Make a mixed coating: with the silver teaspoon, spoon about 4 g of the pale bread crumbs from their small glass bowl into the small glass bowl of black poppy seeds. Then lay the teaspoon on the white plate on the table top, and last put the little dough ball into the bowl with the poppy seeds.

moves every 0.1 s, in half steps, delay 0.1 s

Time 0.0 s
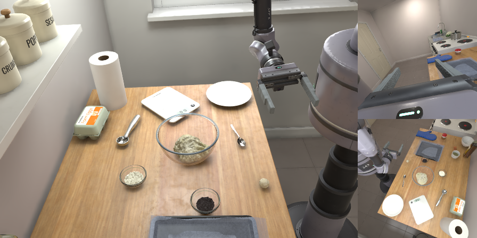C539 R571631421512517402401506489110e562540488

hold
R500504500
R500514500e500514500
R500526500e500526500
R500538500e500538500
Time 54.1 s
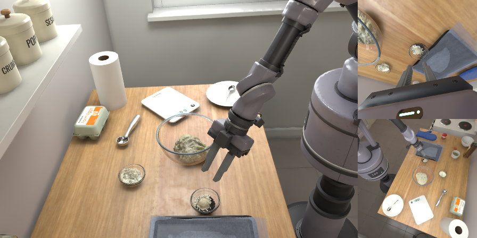C539 R512669397457588479567516428033e585548435

hold
hold
hold
hold
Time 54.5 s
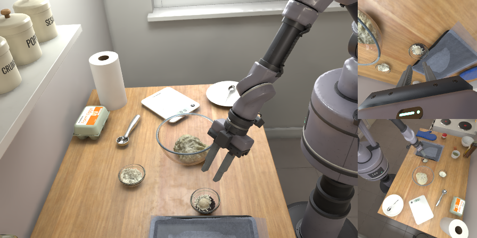C539 R512669397457588479567516428033e585548435

done
